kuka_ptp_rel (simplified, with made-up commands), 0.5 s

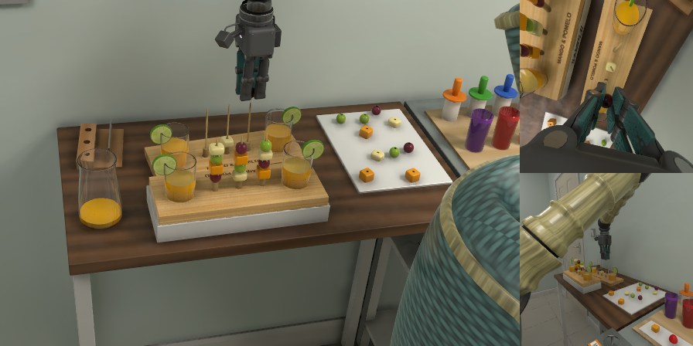R joints 134 23 47 96 -49 -69 -23, 757 -66 169, 0 0 -100, 96 -29 0, 15. Torso joints 539. Base. Camera -300 770 955, 62 -51 -59, -60 -80 7

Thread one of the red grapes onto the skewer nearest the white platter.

PTP_REL {A1 -0.85, A2 -0.17, A3 -0.93, A4 0.91, A5 -0.74, A6 1.90, A7 0.45}
GRIP(9.0)
